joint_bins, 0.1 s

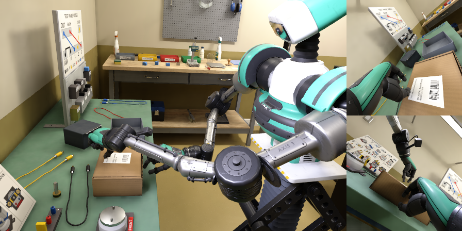R joints 25 45 -75 114 -61 -68 103, 456 -98 36, 77 2 -63, 63 2 78, 7, tips 15 31 124, 15 63 125, 6 44 75, -10 40 66, -21 39 60. L joints 65 12 -69 61 87 -32 -33, 614 -116 100, 20 -35 -91, -44 80 -41, 9, tips 15 -29 124, 15 -64 125, 6 -44 75, -10 -40 66, -21 -39 60. Torso joints 312. Base. Camera 512 679 570, -15 -91 -38, -99 14 6

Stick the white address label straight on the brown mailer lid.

128 128 128 128 128 128 128 21 128 128 128 128 128 128 128 128 128 128 128 128 128 128 128 127 128 127 128 127 128 128 27 128 128 128 128 128 128 128 128 128 128 128 128 128 128 128 128 128 128 128
